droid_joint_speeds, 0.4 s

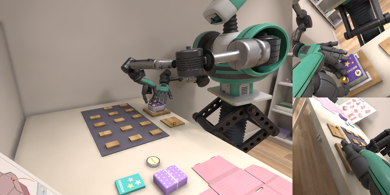R joints -13 34 3 132 75 -69 -52, 338 -135 1, 10 27 -96, 32 90 29, 29, tips 55 104 74, 26 141 100, 4 153 102, -18 145 97, -40 124 84. L joints 92 8 -93 64 123 -92 -102, 444 -47 64, -2 0 -100, 92 39 -2, 20, tips 15 -29 125, 24 -64 126, 7 -64 125, -10 -41 65, -21 -39 59. Torso joints 219. Base. Camera 578 820 362, -13 -94 -31, -99 13 -1

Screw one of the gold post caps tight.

[0.00, 0.00, 0.00, -0.01, 0.00, 0.00, -0.01, 0.86, 0.000, 0.000, 0.000, 0.000, 0.000, 0.000, 0.000, 0.000, 0.000, 0.000, 0.000, 0.000, 0.000, 0.000, 0.000, 0.11, 0.79, -0.19, 1.15, -0.39, 1.51, 2.06, 0.79, 0.000, 0.000, 0.000, 0.000, 0.000, 0.000, 0.000, 0.000, 0.000, 0.000, 0.003, 0.001, 0.000, 0.000, 0.000, 0.002, 0.000, 0.000, 0.000]
